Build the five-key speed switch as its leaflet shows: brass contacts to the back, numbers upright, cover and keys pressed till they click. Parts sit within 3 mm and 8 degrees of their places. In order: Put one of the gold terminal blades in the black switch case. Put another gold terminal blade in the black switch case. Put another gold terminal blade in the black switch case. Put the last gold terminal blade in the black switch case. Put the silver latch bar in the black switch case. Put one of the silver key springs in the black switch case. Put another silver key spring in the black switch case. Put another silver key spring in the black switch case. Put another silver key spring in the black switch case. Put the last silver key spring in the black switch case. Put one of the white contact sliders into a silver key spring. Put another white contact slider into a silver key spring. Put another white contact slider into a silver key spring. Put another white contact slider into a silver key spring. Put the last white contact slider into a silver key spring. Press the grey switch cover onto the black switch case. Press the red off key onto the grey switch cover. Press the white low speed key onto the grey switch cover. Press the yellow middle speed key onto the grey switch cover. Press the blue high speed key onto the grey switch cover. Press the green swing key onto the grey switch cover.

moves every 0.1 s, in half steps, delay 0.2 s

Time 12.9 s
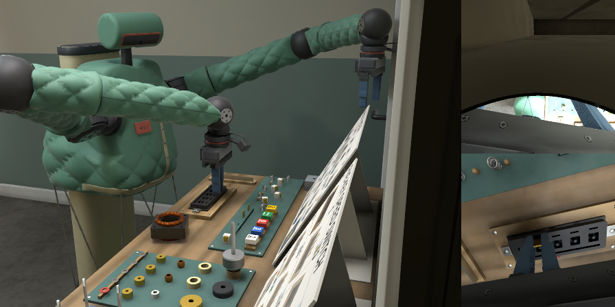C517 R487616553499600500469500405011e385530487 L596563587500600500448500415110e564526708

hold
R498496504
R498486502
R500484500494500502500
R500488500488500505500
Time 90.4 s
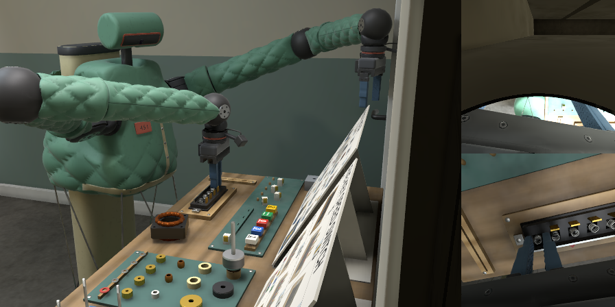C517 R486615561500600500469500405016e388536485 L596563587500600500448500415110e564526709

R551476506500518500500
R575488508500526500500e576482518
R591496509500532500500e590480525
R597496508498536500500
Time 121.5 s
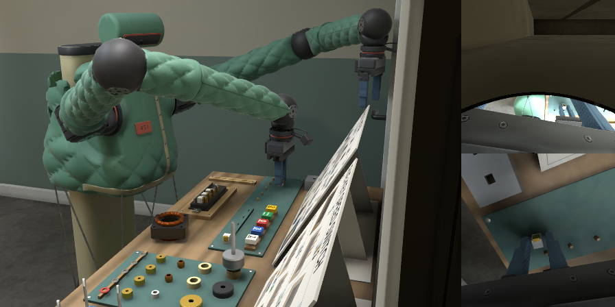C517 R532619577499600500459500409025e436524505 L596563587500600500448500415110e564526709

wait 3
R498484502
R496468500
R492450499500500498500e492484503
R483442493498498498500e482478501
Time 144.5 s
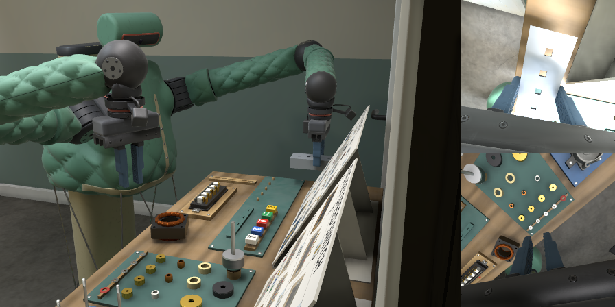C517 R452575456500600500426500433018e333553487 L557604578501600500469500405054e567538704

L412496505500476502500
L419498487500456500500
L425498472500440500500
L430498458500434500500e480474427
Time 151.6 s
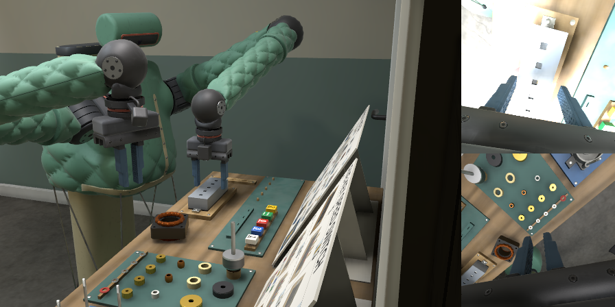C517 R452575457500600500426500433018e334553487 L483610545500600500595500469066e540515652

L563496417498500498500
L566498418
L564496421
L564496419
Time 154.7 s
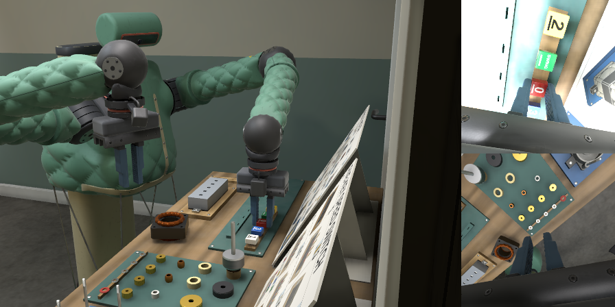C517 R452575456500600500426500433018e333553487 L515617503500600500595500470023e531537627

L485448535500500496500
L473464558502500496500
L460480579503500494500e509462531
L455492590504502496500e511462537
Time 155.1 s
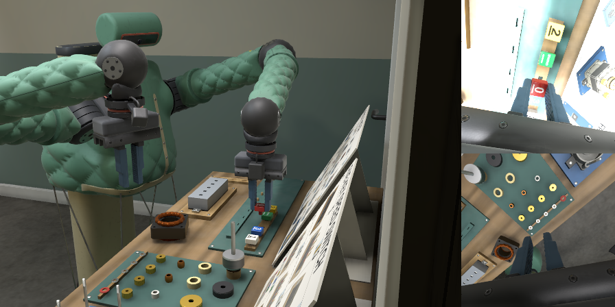C517 R452575456500600500426500433018e333552487 L514608506501600500595499470023e532531631

L452496596503502494500e513466539
L452498598503500494500e513470539
L450498598504500496500e507468536
L450496596506500496500e505470534
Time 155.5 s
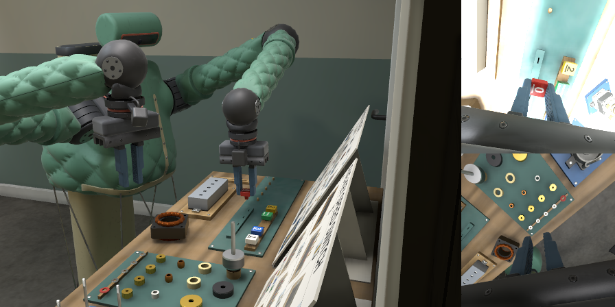C517 R452575456500600500426500433018e333553487 L505606523506600502595495469023e535520642

L450496598505500494500e503470532
L452498594503500494500e500472528
L453498590504500496500e500474526
L459500582504500496500
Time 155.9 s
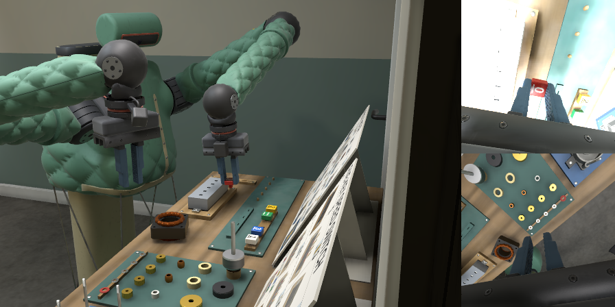C517 R452575456500600500426500433018e334553487 L495606543510599504595491469023e537511652

L471502559
L481504536
L491502517
hold
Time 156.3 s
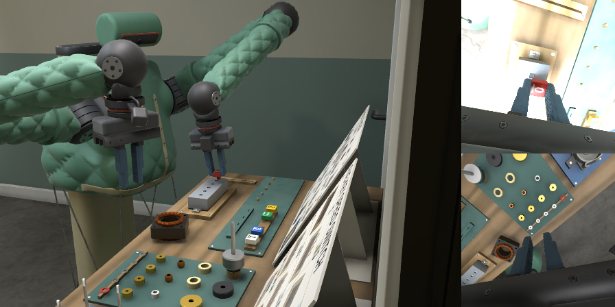C517 R452575457500600500426500433018e334553487 L487606559514599506594488469023e537504659

hold
hold
L498500504
L498504504
L498506502
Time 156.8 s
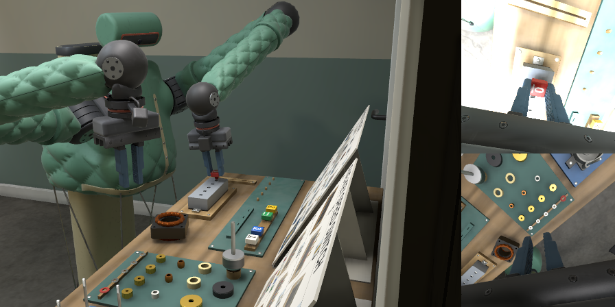C517 R452575456500600500426500433018e334553487 L486607561514599506594489469023e537504659

hold
L496500500
L494500500500500502500
L496502502493500515500
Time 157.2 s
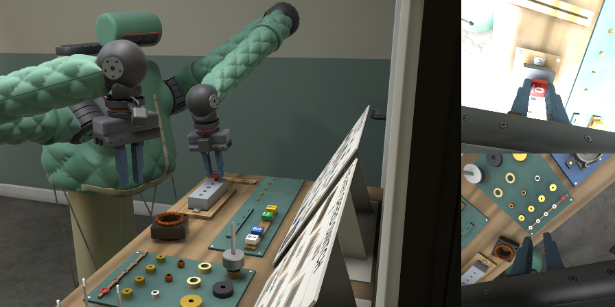C517 R452575456500600500426500433018e334553487 L486608561514599506594489469023e537504659

L502504504486500527500
L504508506488500523500
L502510504
L498508502
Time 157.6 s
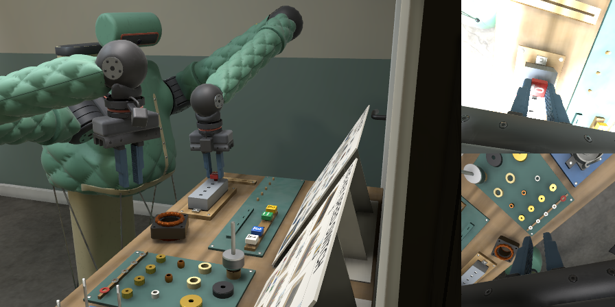C517 R452575456500600500426500433018e334552487 L485609561505600502595496469023e542509663

hold
hold
hold
L498500502
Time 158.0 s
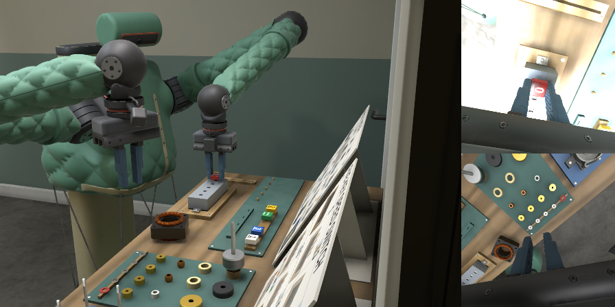C517 R451575456500600500426500433018e333553487 L486610561500600500595500469023e545512665

L498494504500500500500
L498492504
hold
hold
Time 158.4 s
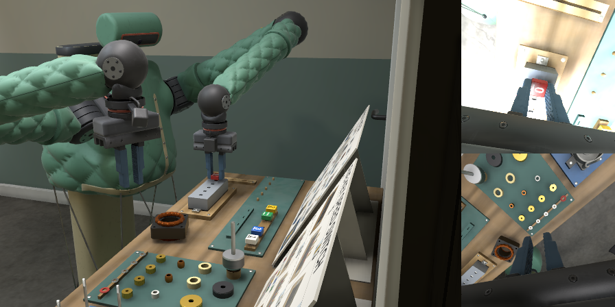C517 R452575456500600500426500433018e334553487 L486610561500600500595500469023e545512665

L498492502500500500511
hold
hold
hold
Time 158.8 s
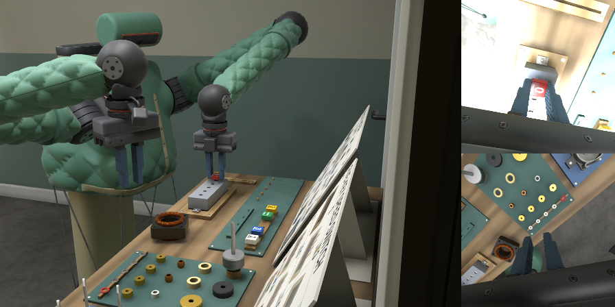C517 R452575456500600500426500433018e333553487 L486610561500600500595500469023e545512665

hold
hold
hold
L500486502
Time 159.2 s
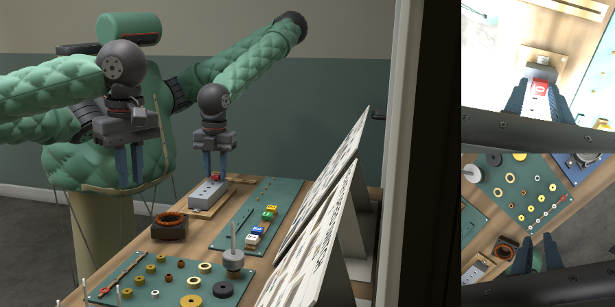C517 R452575456500600500426500433018e334553487 L485609561500600500595500469034e545511665

L502476498e493496493
L508474477
L514480453
L522490424
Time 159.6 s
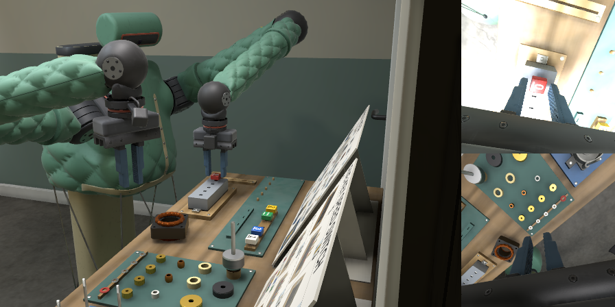C517 R452575456500600500426500433018e334553487 L486608561500600500595500469034e544510665

L528496403500500500503
L533498393
L534498395
L532496395e465542415
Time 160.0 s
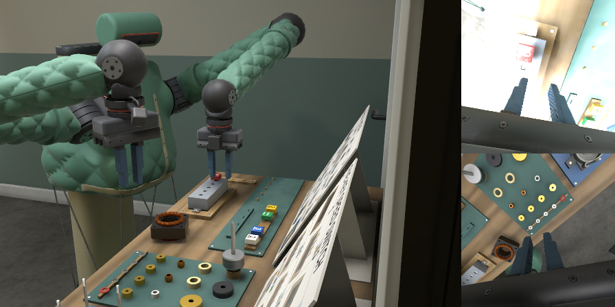C517 R452575456500600500426500433018e334553487 L490604545500600500595500469034e541514656

L532496395e459544411
L533496393e454550409
L533498393
L533498393
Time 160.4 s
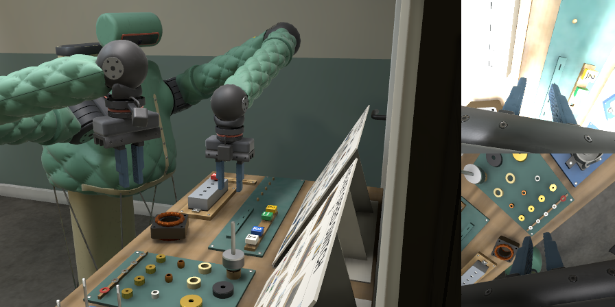C517 R452575456500600500426500433018e334553487 L497604523500600501595501469037e535521641

L534498395
L532500395
L530504399
L522520424
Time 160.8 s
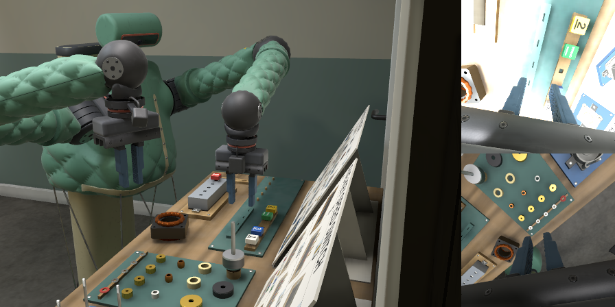C517 R452575456500600500426500433018e334553487 L504605500499600501595501469037e525531624

L516536453
L508540479
L504532496
L500516504
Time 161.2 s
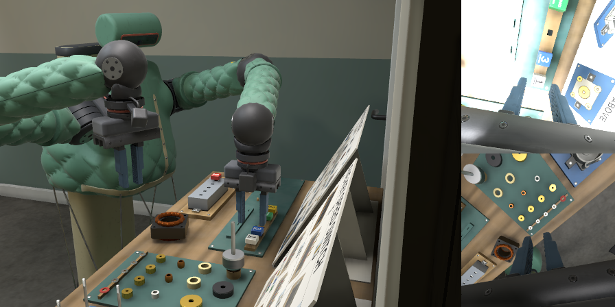C517 R452575456500600500426500433018e334553487 L509609483499600501595501469037e514542610

L498504504
hold
hold
L496504504
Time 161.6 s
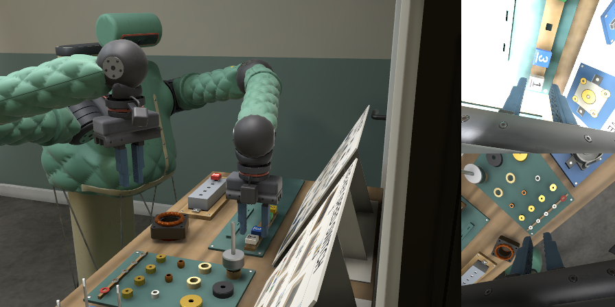C517 R452575457500600500426500433018e334553487 L510614482500600500595500469037e514545609

L493510507
L494516504
L498518504
L498514504
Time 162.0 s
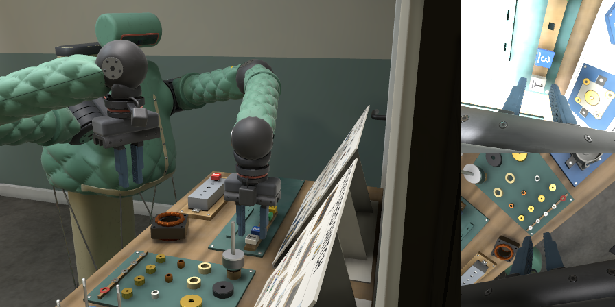C517 R452575456500600500426500433018e334553487 L509615482500600500595500469037e514545609

L498504504
hold
L498498504500502500475
hold
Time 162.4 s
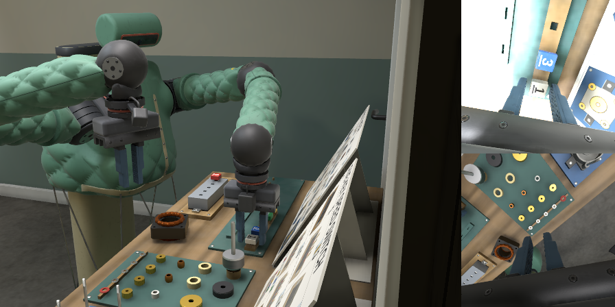C517 R452575456500600500426500433018e334553487 L509618482500600500595500469037e514547609

L500496502500500500500
L500496502
hold
hold
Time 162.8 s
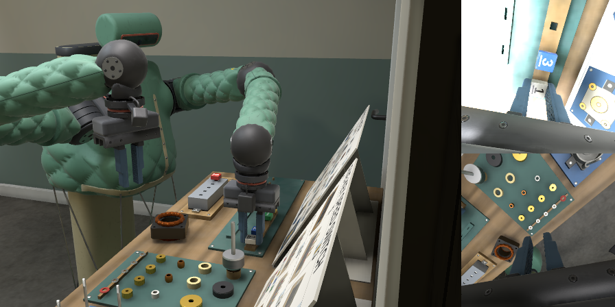C517 R452575456500600500426500433018e334553487 L509618482500600500595500468024e514547609

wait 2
L498486504
L498470504
L498444506
L497428512500500498500
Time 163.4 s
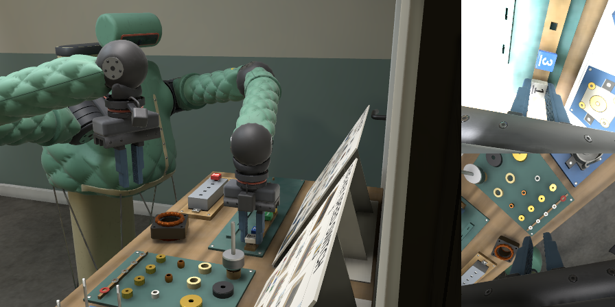C517 R452575456500600500426500433018e334553487 L508617482500600500595500468023e514547609

L492428527502500496500e488468503
L486444545e503462516
L479464566502500496500
L473482584502500496500
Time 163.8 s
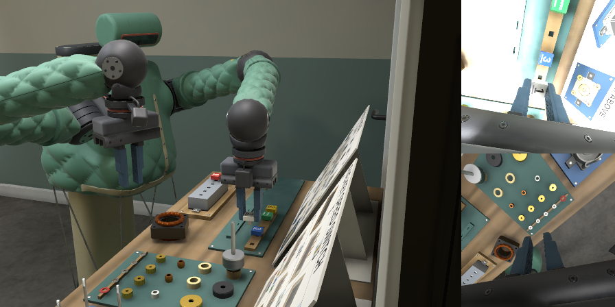C517 R452575456500600500426500433018e334553487 L507605485502600501595498468023e514539612

L468492597504500496500
L464494601504500498500
L462496601504500496500
L462498603504500496500
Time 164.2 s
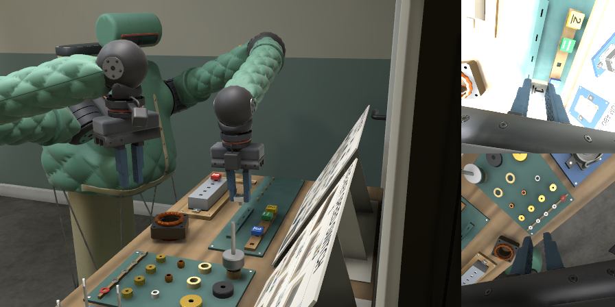C517 R452575457500600500426500433018e334553487 L502601503505600502595495468023e522526624

L464498603504498496500
L464496603504498496500e518468543
L464496601504500496500e513466541
L464496603504500496500e511468541
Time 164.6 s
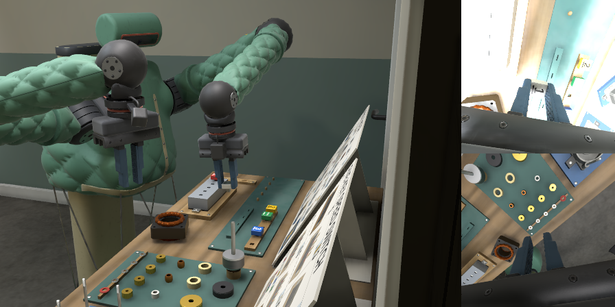C517 R452575456500600500426500433018e334553487 L495601521509600503595493469023e529516637

L464500603504500496500e509472539
L466502599504500496500
L472510579
L479520560
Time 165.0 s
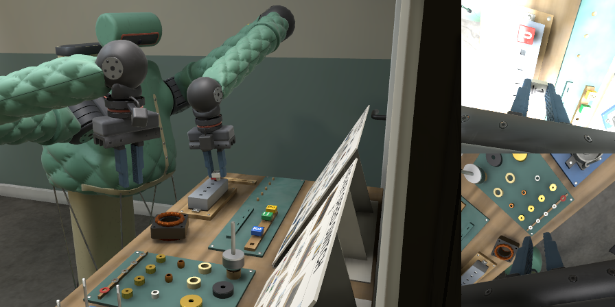C517 R452575457500600500426500433018e334553487 L487601544513599505594489468023e532507649

L488526531502500500500
L495526512
L498516504
hold
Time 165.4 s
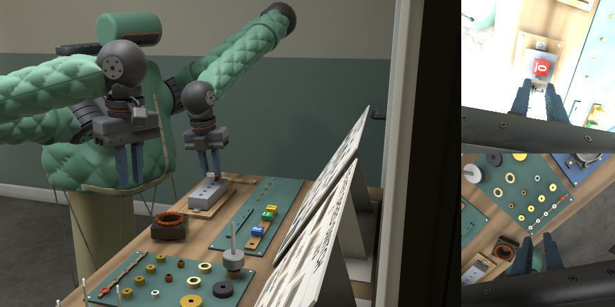C517 R452575456500600500426500433018e334553487 L484606554514599506594489468023e534504654

hold
L498500502
L498502502
L500504502
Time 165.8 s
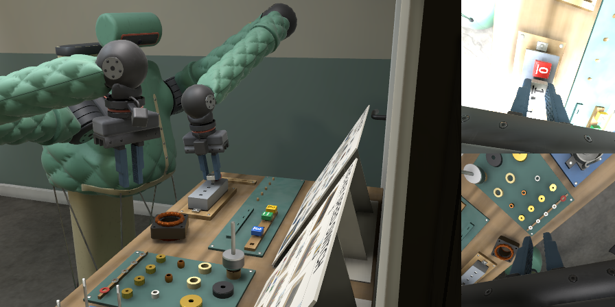C517 R452575456500600500426500433018e334553487 L484607554514599506594489468023e534505654

L500502502
L496500500
L492500501498500502500
L496502502491500515500
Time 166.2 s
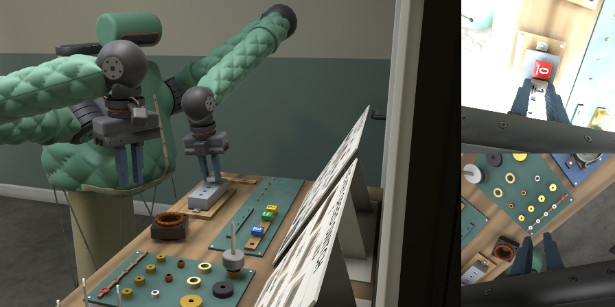C517 R452575456500600500426500433018e334553487 L484609554514599507594489468023e534506653

L502504504486500527500
L504510504490500525500
L502514504
hold
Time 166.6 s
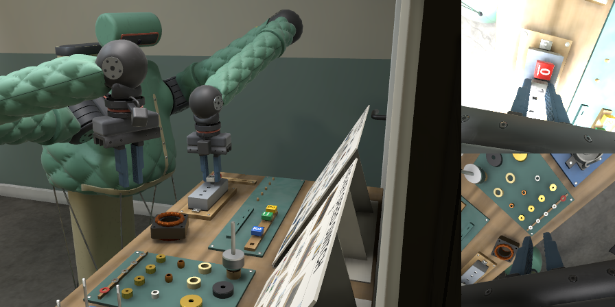C517 R452575457500600500426500433018e334553487 L484610554502600501595498469023e540510657

L498506502498500498500
hold
hold
L500498502
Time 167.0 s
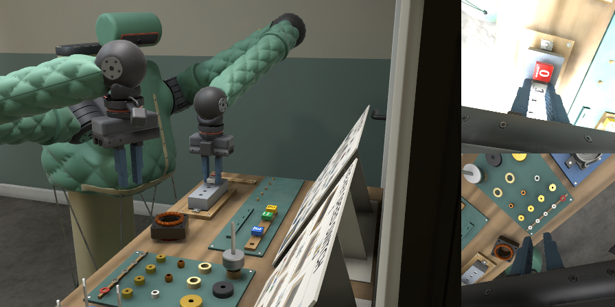C517 R451575456500600500426500433018e333553487 L484610554500600501595500469023e543513659

L500492502
hold
hold
L500490502498500498511
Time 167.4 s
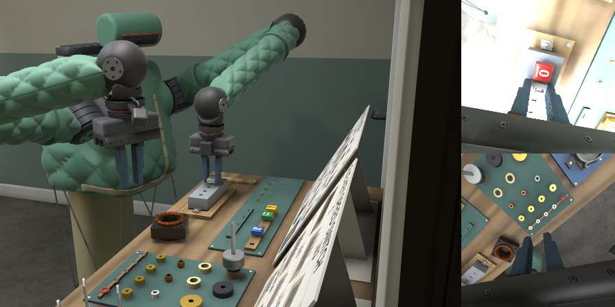C517 R452575456500600500426500433018e334553487 L484610554499600501595501469023e543513659

hold
hold
hold
L498498504
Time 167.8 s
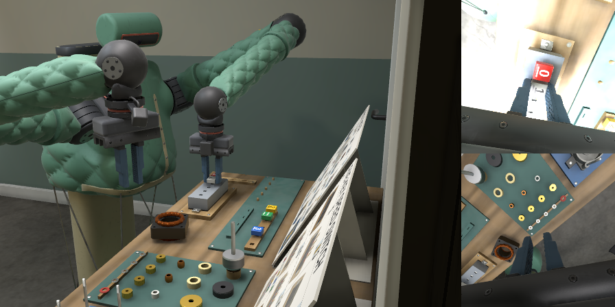C517 R452575456500600500426500433018e334553487 L484610554500600501595500469024e543513659

hold
hold
hold
hold
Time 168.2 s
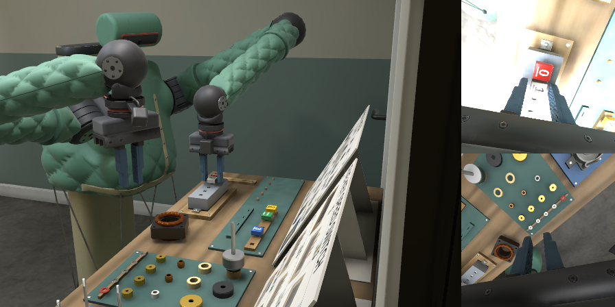C517 R452575456500600500426500433018e334553487 L484609554500600500595500469034e542513659

L498486502e495500490
L502476500500500500503e496498494
L513472491e497504492
L528478480e503514490
L551486464500502500500e505524482
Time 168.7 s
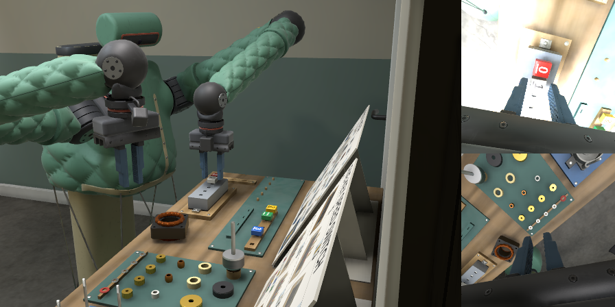C517 R452575456500600500426500433018e334553487 L484607554500600500595500469034e542511660

L570494448e506536473
L579498439500502500500e505542467
L583498437e503542464
L585496437498502500500e501542460
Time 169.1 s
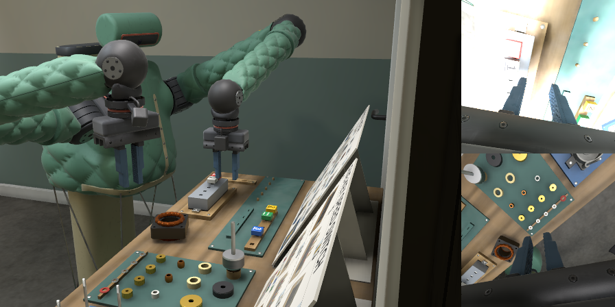C517 R452575456500600500426500433018e334553487 L494604546500600500595500468037e543514658

L585498437
L578500443500502498500
L566508450500502498500
L549522464
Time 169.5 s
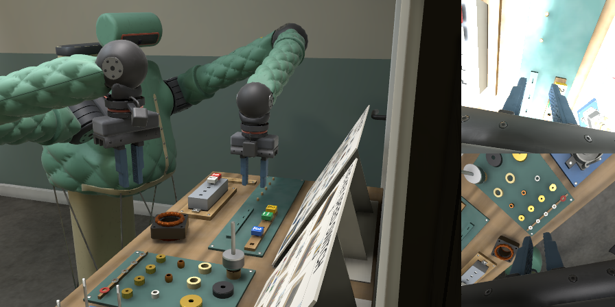C517 R452575456500600500426500433018e333553487 L513605531499600500594501467037e543521653

L530538479
L511538493
L502528500
L498512502
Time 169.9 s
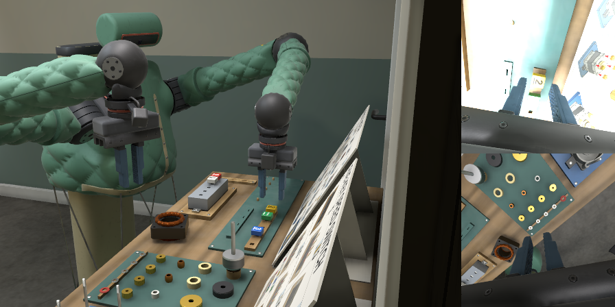C517 R452575456500600500426500433018e333553487 L523611524500600501594501466037e543528647

hold
L500498504
hold
hold
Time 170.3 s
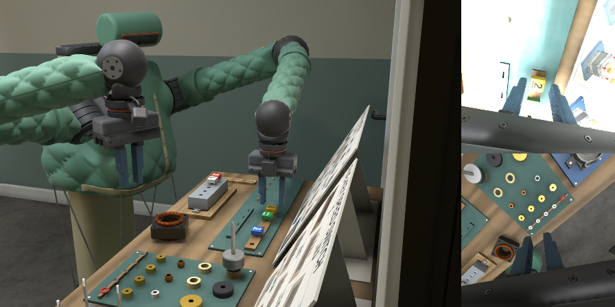C517 R452575456500600500426500433018e333553487 L522614524500600500594500466037e544530646

L498496502
L498498502
L496506500
L496514500500498500500
L498518500
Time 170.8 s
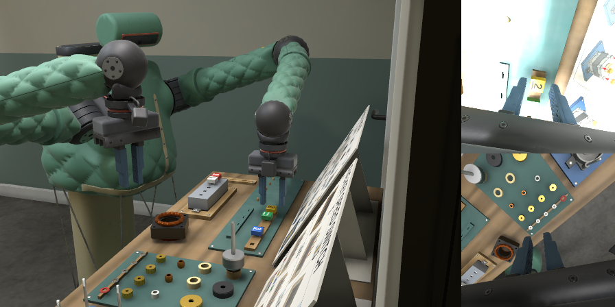C517 R452575456500600500426500433018e333553487 L523614524500600500594500466037e544530646

L500516502500498500500
L498508502
L498502504
hold
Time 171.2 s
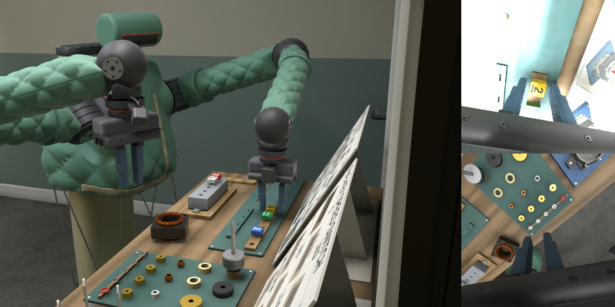C517 R452575456500600500426500433018e333553487 L522618523500600500594500467037e544532645

L500498502498500500475
hold
hold
L498496504
